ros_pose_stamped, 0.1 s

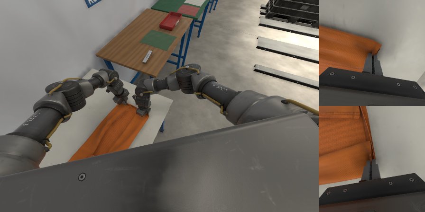R 466 24 19, 7 8 -99, 74 -67 0, 3. L 581 155 18, -1 -1 -100, 74 -67 0, 3. Base. Head -12 62. Camera 113 -13 765, 46 -10 -88, -21 -98 0
right_pose: {position: {x: 0.4664, y: 0.0245, z: 0.0189}, orientation: {x: -0.912, y: -0.407, z: -0.048, w: 0.022}}
right_gripper: {position: 0.0027}
left_pose: {position: {x: 0.5810, y: 0.1550, z: 0.0185}, orientation: {x: 0.913, y: 0.407, z: -0.005, w: 0.004}}
left_gripper: {position: 0.0032}
base: {forward: 0.0000, left: 0.0000, turn_left: 0.000}
head: {pan: -0.209, tilt: 1.082}

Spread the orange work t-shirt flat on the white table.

right_pose: {position: {x: 0.4676, y: 0.0243, z: 0.0327}, orientation: {x: -0.912, y: -0.407, z: -0.048, w: 0.021}}
right_gripper: {position: 0.0020}
left_pose: {position: {x: 0.5821, y: 0.1549, z: 0.0323}, orientation: {x: 0.913, y: 0.407, z: -0.006, w: 0.004}}
left_gripper: {position: 0.0025}
base: {forward: 0.0001, left: 0.0000, turn_left: 0.000}
